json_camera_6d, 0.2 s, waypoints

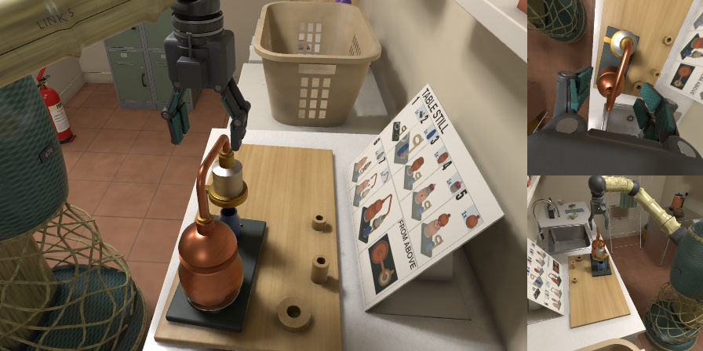R -83 -66 589, -1 78 63, 98 12 -14, 78. Camera 647, 1 -78 -63
{"arm": {"position": [-0.083, -0.066, 0.589], "rotation": [0.181, -0.615, 0.767, 0.984, 0.117, -0.138], "gripper": 0.078}}

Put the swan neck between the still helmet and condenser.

{"arm": {"position": [-0.094, -0.075, 0.582], "rotation": [0.181, -0.615, 0.768, 0.983, 0.117, -0.138], "gripper": 0.112}}
